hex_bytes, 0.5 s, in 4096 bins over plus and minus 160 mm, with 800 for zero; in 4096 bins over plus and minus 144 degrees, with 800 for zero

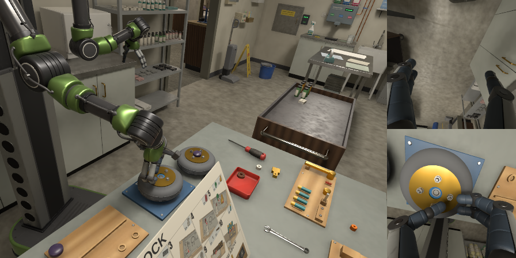R -65 561 625, 1 100 -1, -24 -1 -97, 18, tips 0 -18 130, 12 17 131, -12 16 131. L -309 454 1499, 7 99 12, -92 1 40, 126, tips 0 75 145, 12 -74 147, -12 -74 147. Base. Camera 648, 6 50 86, 99 -12 0

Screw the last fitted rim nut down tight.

7F77F78868018007FEDBA8008008008008008008008008007FF805801800800800000800800800800800800800800800800800800
